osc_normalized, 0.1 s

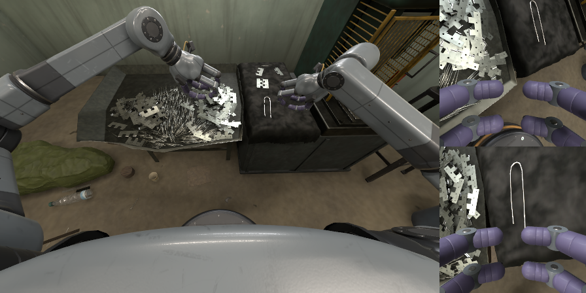R 639 -310 209, 47 25 -85, -19 -91 -37, 19, tips 22 -19 156, 22 19 156, -22 19 156, -22 -19 156. L 611 19 280, 18 -54 -82, -39 -81 45, 19, tips 22 19 156, 22 -19 156, -22 -19 156, -22 19 156. Camera 121 -2 636, 56 -2 -83, -3 -100 0

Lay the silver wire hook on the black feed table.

done
